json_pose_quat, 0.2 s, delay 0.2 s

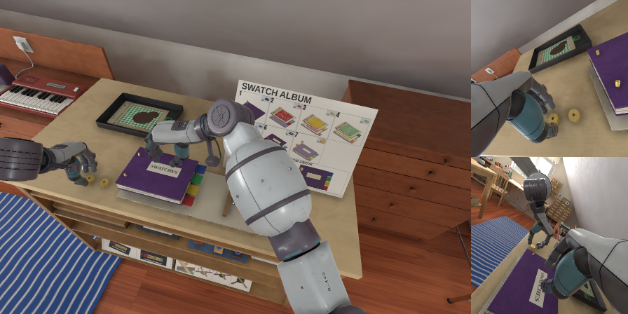R 695 4 146, -4 29 -95, -13 95 30, 26, tips 21 35 153, 30 81 154, 6 81 154. L 604 252 36, 0 1 -100, -88 -47 0, 29, tips 22 -33 153, 34 -83 155, 9 -83 154. Base. Camera 369 -301 672, 61 19 -77, 37 -92 7
{"right": {"position": [0.695, 0.004, 0.146], "rotation": [0.012, 0.067, -0.986, -0.150], "gripper": 0.026, "thumb": [0.021, 0.035, 0.153], "index": [0.030, 0.081, 0.154], "middle": [0.006, 0.081, 0.154]}, "left": {"position": [0.604, 0.252, 0.036], "rotation": [0.002, -0.858, 0.514, 0.004], "gripper": 0.029, "thumb": [0.022, -0.033, 0.153], "index": [0.034, -0.083, 0.155], "middle": [0.009, -0.083, 0.154]}, "base": [0.000, 0.000, 0.000]}

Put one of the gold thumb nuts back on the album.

{"right": {"thumb": [0.022, 0.035, 0.153], "index": [0.030, 0.082, 0.155], "middle": [0.006, 0.082, 0.154]}, "left": {"position": [0.605, 0.251, 0.021], "rotation": [0.002, -0.858, 0.514, 0.003], "gripper": 0.030, "middle": [0.009, -0.084, 0.154]}}
